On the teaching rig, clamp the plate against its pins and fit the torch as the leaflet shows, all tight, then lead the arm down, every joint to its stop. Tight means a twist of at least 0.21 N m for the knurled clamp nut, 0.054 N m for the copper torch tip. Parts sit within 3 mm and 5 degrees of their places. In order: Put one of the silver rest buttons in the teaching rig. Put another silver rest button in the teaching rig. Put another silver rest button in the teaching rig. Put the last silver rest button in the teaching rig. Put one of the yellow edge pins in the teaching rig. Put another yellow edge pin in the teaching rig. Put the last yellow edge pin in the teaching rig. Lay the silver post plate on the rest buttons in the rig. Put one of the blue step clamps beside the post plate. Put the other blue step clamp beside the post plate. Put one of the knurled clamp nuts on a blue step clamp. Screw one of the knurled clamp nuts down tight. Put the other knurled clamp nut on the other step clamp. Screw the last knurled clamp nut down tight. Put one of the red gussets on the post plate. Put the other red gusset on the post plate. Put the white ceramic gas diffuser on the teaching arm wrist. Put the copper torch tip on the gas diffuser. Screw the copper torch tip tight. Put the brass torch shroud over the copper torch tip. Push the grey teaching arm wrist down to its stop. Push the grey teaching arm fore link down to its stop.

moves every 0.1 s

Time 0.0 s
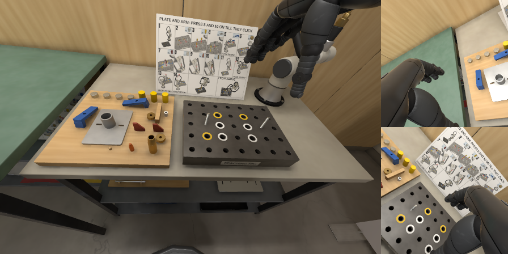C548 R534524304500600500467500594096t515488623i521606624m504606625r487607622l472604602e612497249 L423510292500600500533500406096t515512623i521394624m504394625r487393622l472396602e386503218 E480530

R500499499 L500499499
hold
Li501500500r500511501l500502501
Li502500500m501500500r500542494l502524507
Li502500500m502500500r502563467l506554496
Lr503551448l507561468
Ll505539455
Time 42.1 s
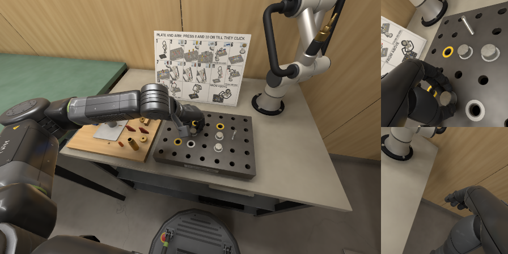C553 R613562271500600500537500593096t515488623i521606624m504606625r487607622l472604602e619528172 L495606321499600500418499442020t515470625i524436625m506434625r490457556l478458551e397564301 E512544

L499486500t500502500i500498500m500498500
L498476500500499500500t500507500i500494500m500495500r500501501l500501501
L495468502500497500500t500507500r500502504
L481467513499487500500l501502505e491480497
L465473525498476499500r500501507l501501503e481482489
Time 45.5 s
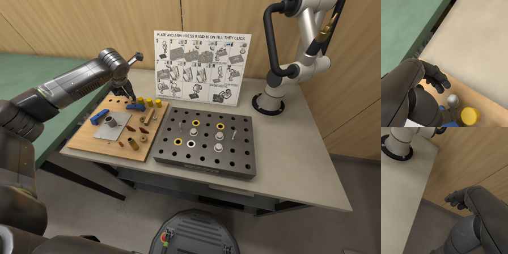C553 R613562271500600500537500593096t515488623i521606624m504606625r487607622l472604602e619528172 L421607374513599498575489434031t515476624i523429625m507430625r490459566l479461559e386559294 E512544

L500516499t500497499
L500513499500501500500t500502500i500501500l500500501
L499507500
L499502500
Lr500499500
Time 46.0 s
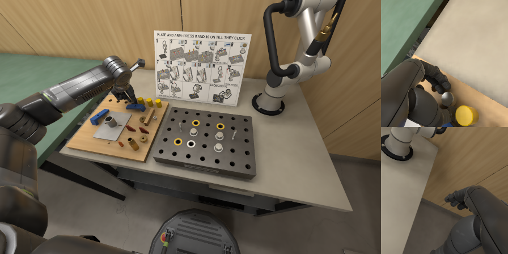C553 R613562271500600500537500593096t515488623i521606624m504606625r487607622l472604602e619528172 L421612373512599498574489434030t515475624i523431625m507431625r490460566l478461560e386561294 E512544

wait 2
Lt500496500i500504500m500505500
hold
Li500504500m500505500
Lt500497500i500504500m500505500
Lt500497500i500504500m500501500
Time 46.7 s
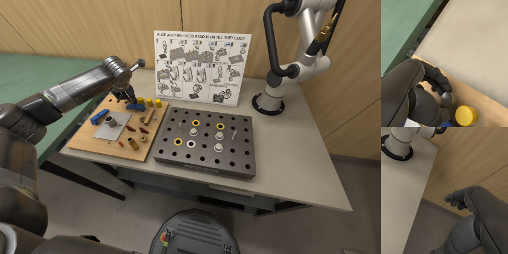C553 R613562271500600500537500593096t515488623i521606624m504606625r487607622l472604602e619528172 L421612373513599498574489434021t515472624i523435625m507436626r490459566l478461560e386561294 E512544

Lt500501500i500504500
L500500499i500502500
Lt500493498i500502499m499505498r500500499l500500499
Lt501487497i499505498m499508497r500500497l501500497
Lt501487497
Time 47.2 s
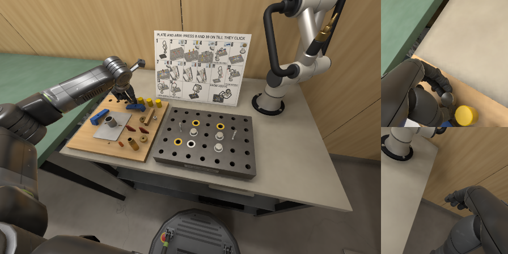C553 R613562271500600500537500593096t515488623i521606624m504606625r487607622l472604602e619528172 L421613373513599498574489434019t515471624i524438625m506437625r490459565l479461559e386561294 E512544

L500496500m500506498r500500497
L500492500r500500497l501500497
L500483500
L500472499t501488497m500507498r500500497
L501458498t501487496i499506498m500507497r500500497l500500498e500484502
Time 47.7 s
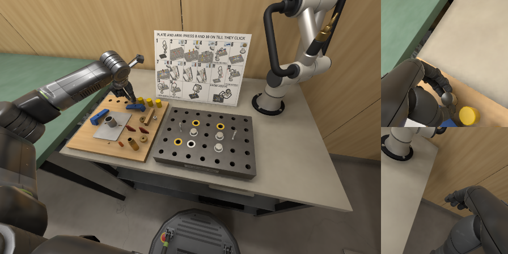C553 R613562271500600500537500593096t515488623i521606624m504606625r487607622l472604602e619528172 L421607373513599498574489434018t515471624i523438625m506437625r490460561l480461555e386559294 E512544

L503446496t501485496i499507498m500508497l500500498e501479503
L513447488t501484495m500509496r500499497l500500498e502481504
L528459474l500499498e503487504
L541476463e505493505
L548489457r499499499e508496507
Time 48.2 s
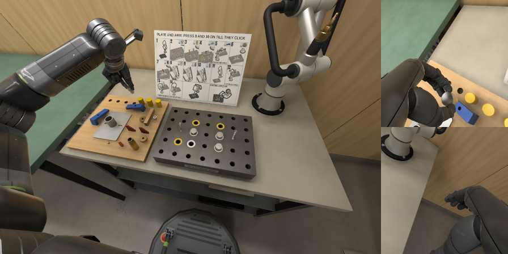C553 R613562271500600500537500593096t515488623i521606624m504606625r487607622l472604602e619528172 L431585364513599499574490434018t515470624i523438625m507437625r491459557l479460552e387551295 E512544

L550497454e511490509
L551499454r499499499l500499499e514479511
L551499454e520468513
L551500453e525463514
L550500453e531459514
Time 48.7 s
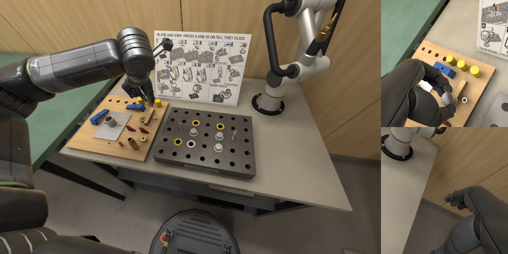C553 R613562271500600500537500593096t515488623i521606624m504606625r487607622l472604602e619528172 L454585344512599499574490434018t515470624i523438625m507437625r490458556l478459551e395540301 E512544

L550500453e539457514
Re500500501 L550500454e546453511
L550499454e555450507
L549502455e558455504
L547509455e562470504
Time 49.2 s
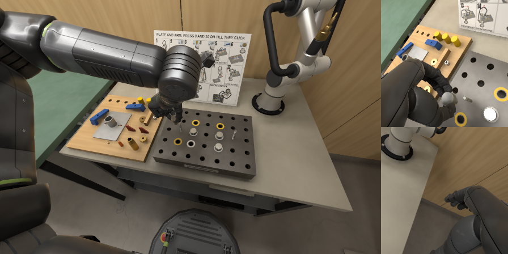C553 R613562271500600500537500593096t515488623i521606624m504606625r487607622l472604602e619528172 L482585319512599499574490433018t515470624i523438625m507437625r490458556l478459551e419517306 E512544

L537519465e553490506
L520529480e534507508
L506530493
L500524498
L499513499
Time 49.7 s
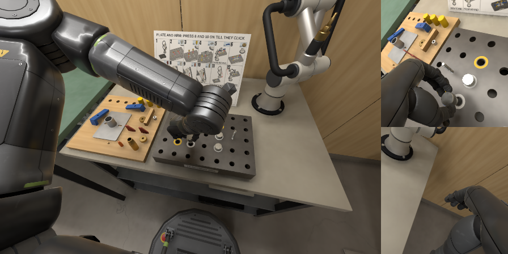C553 R613562271500600500537500593096t515488623i521606624m504606625r487607622l472604602e619528172 L492597309512599498574490434018t515470624i523438625m507437625r490458556l478459551e435519309 E512544

hold
L500500499
hold
hold
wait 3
L498499500
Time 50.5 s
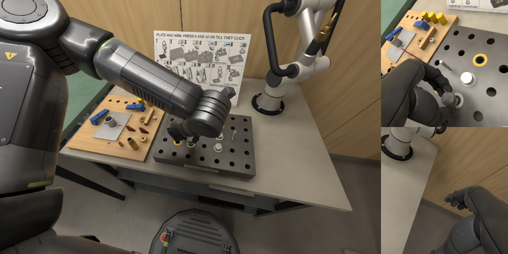C553 R613562271500600500537500593096t515488623i521606624m504606625r487607622l472604602e619528172 L492599309513599498574489434018t515470624i523438625m507437625r490458556l478459551e435519310 E512544

hold
hold
hold
L500502501500500502500
L501505501500500503500t500485495m499509496r500499500
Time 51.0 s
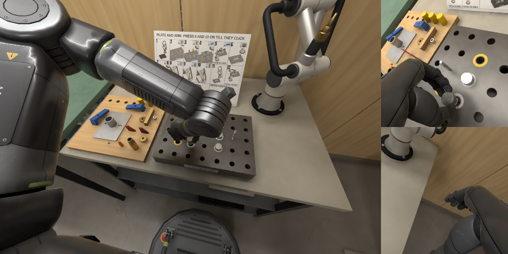C553 R613562271500600500537500593096t515488623i521606624m504606625r487607622l472604602e619528172 L492599309511599498574491434018t515470624i523438625m507437625r490458556l478459551e435520310 E512544

L500506501
L499504501501500501500
L499504500
L499505500
L499507500
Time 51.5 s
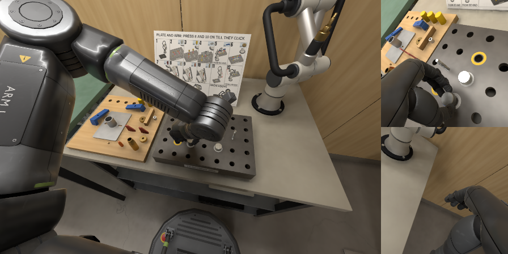C553 R613562271500600500537500593096t515488623i521606624m504606625r487607622l472604602e619528172 L492602310509600499574492433018t515470624i523438625m506438625r490457556l478459551e438521310 E512544

L499508500
L499508499
L499506499
hold
hold
Lt500488497i500505498m500507497
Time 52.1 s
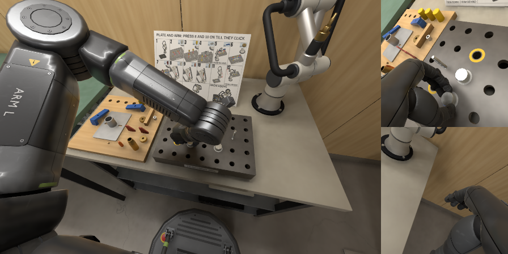C553 R613562271500600500537500593096t515488623i521606624m504606625r487607622l472604602e619528172 L492605310509600499574492433018t515471624i523438625m506438625r490457556l478459551e439524311 E512544

L499498500t500496499i500502499m500502499
L499497500t500501500i500499500m500499500
L499496500t500501500i499499500m500499500
L499492500t500502500i499498500m500498500
L499486500t500502500i500497500m500498500
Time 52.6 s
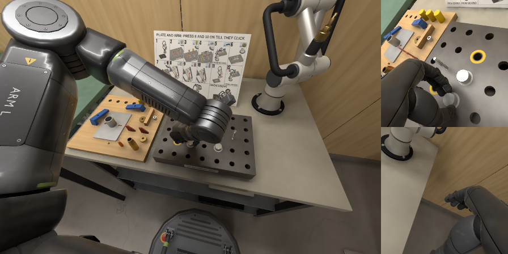C553 R613562271500600500537500593096t515488623i521606624m504606625r487607622l472604602e619528172 L492603310509600499574492433022t515473624i523436625m506435625r490457556l478459551e438523311 E512544

L498476501t500505500i500494500m500493500r500501501l500501501
L496468504500502500500i501494500r500502504l501502503
L486468520500510501500r500501504l500502505e471482490
L475476537501517501500r500501507e455487488
L466486549501522502500i500499501l500500502
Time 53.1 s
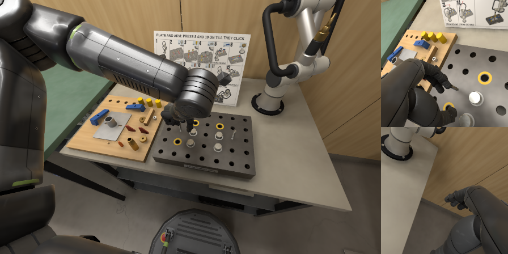C553 R613562271500600500537500593096t515488623i521606624m504606625r487607622l472604602e619528172 L486590320508600498563493422033t515477624i524430625m506429625r490459562l478461556e426516307 E512544

L464494553501525502500r500501505l500499503
L463499555502526502500r500500502
L463500554503525502500l501500502
L464500553503525502500r500500501l501500501e457515483
L463500554502526502500e464513483
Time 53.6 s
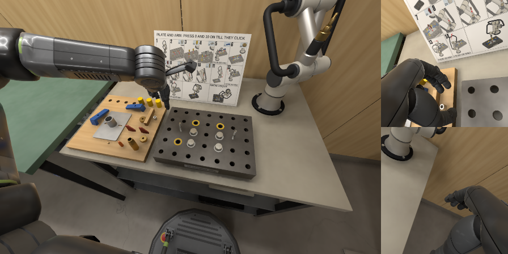C553 R613562271500600500537500593096t515488623i521606624m504606625r487607622l472604602e619528172 L470590344503600497528497404033t515477624i524429626m506429625r490460566l479460558e401522299 E512544

L463502554502526502500l500500501
L465506551502524501500
L473518538502517501500l500501501
L484526523502511501500
L494525509
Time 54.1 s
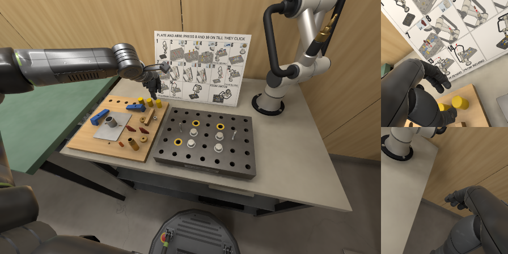C553 R613562271500600500537500593096t515488623i521606624m504606625r487607622l472604602e619528172 L455598366499600499492499400033t515477624i524429626m506429625r490460566l479461560e391530296 E512544

L498518503
L500509500
hold
L500500499
hold
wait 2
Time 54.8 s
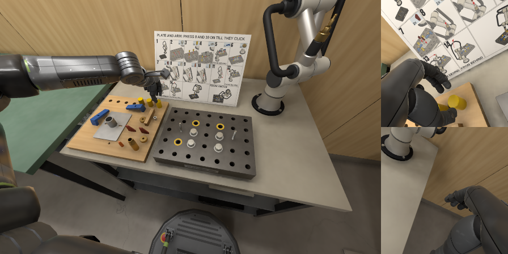C553 R613562271500600500537500593096t515488623i521606624m504606625r487607622l472604602e619529172 L455601367500600500492500400033t515477624i524429626m506429625r490460566l479461560e391533296 E512544

L499503499e500499500
L499508499500500499500e501501501
L499513499e500504501
L500515500e502506503
L499513500
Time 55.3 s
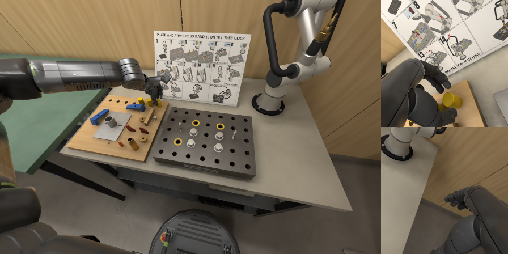C553 R613562271500600500537500593096t515488623i521606624m504606625r487607622l472604602e619528172 L455607367500600500492500400033t515477624i524429626m506429625r490460566l479461560e391534297 E512544

L500509499
hold
hold
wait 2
L499500500t500499501i500504500m500503500
Lt500496501i500506500m500505500
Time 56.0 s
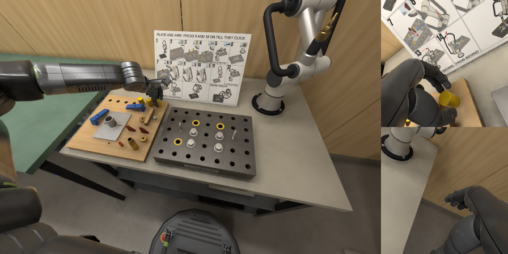C553 R613562271500600500537500593096t515488623i521606624m504606625r487607622l472604602e619528172 L455608366500600500492500400033t515477624i524430626m506429625r490460566l479461560e391535297 E512544

Li500507500m500505500
Lt500494500i500507500m500505500
Lt500494500i500507500m500505500
Lt500494500i500507500m500505500
Lt500499499i500503499m500501499
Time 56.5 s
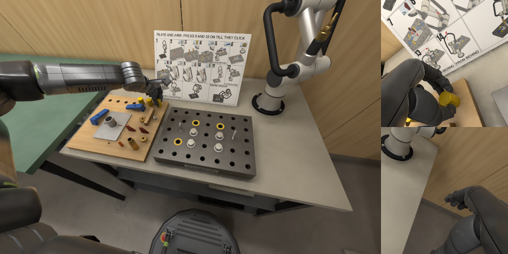C553 R613562271500600500537500593096t515488623i521606624m504606625r487607622l472604602e619528172 L454608366500600500492500400020t515472625i524438626m506436626r490460566l479461560e391535297 E512544

Lt501492497i499505498m500503498r500500499l500500499
Lt501485495i498507497m499506497r500500497l501500497
Lt502481494i498509497m499508497
L500498499r500500497l501499497
L499494499t502483495i498510497r500500497l501499497
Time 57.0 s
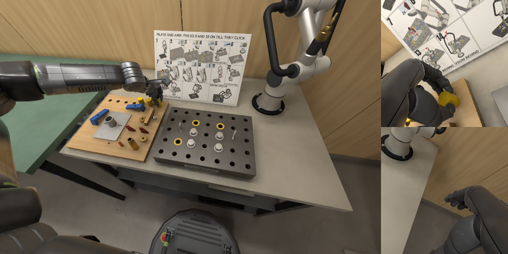C553 R613562271500600500537500593096t515488623i521606624m504606625r487607622l472604602e619528172 L454608366500600500492500400017t515470624i524439626m506437625r490460563l479461556e391535297 E512544

L499488500r500500497
L500477500r500500497l500500498
L500465499
L501451498500501500500r500499497l500500498e498480492
L506445496500503500500e500478493
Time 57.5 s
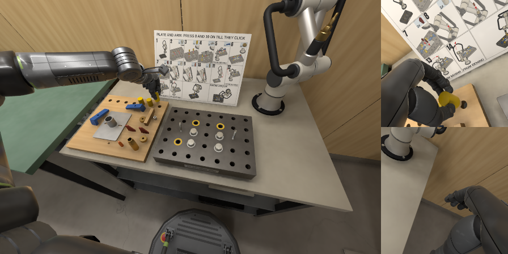C553 R613562271500600500537500593096t515488623i521606624m504606625r487607622l472604602e619528172 L454596366500600500492500400017t515470624i524440626m506437625r490460559l479460553e390530295 E512544

L521449488500508500500e506478497
L537463479500514500500r500499498l500499499e511483502
L549479472500518500500e514488506
L555491469500520500500e518492510
L557497467500521500500r499499499l500499499e521493512
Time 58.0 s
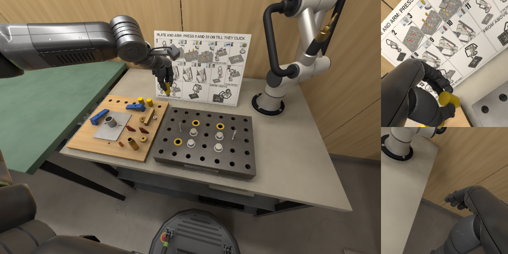C553 R613562271500600500537500593096t515488623i521606624m504606625r487607622l472604602e619528172 L473580356500600500468500405017t515470624i524440626m506437625r490459557l479459552e395522296 E512544

L556499468500521500500e525492513
L557499468500521499500e527494514
L556499467500521499500e531494514
L556499467499521500500e533495514
L556499468500521500500e536497514
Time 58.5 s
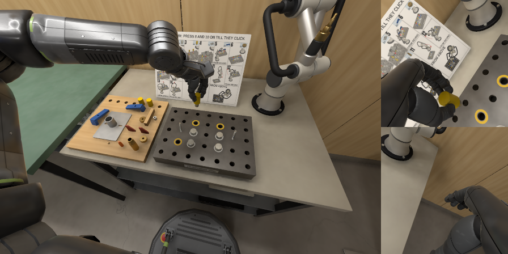C553 R613562271500600500537500593096t515488623i521606624m504606625r487607622l472604602e619528172 L502580340500600500436500423017t515470624i524440626m506437625r490458556l478458551e410519303 E512544

L554506469500520499500e539501514
L547515472500518499500
L530525482500512499500
L513531492500506499500
L501527498
